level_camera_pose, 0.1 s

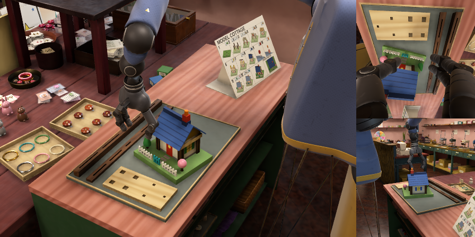R -138 905 1256, 0 99 12, -84 -6 54, 70, tips 0 -47 176, 15 45 178, -15 45 178. Camera 1107, 0 57 82, 100 0 0
R466726564500599512416494554070t500500500i500500500m500500500

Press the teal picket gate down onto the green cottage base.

done
